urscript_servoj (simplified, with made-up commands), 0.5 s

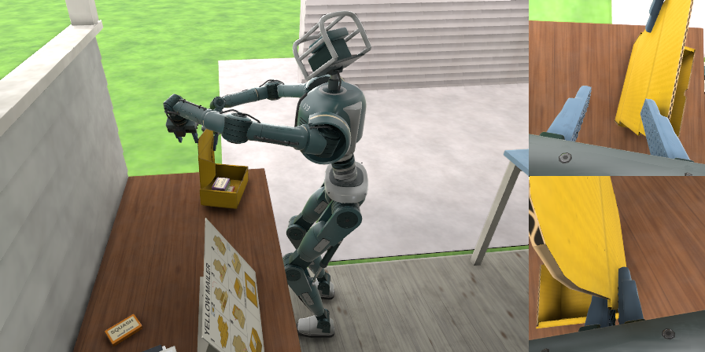R joints 72 37 -78 79 116 -61 -62, 533 -63 958, -2 73 -68, 100 4 1, 5. L joints 108 24 -109 62 132 -74 -57, 584 92 1080, -1 -44 -90, -100 -3 2, 55. Torso joints 410. Base. Camera 80 1438 1839, 12 -82 -56, -99 -14 0
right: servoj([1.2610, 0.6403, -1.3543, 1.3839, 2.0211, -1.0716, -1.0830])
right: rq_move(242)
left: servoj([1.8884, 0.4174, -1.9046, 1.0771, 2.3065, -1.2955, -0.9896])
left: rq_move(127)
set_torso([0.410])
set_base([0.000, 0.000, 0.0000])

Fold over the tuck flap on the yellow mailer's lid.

right: servoj([1.2870, 0.6045, -1.3843, 1.3730, 1.9805, -1.0804, -1.0293])
right: rq_move(255)
left: servoj([1.8703, 0.2528, -1.9201, 0.9498, 2.2917, -1.3085, -0.9702])
set_torso([0.411])
set_base([0.000, 0.000, -0.0001])
